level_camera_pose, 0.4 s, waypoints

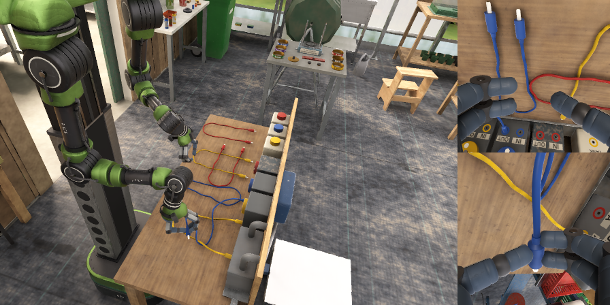R -76 950 612, 40 91 -10, 89 -37 27, 6, tips 0 -9 125, 12 13 131, -12 14 131. L -95 956 1006, 30 93 -21, 36 10 93, 31, tips 0 25 129, 12 -23 130, -12 -23 130. Base. Camera 1895, 5 67 74, 100 -8 0
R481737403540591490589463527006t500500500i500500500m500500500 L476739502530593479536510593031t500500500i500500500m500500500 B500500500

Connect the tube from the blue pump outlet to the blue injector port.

R493741389527596492564488576000t500517487i500483489m500482488 L476739502529593479536509593031
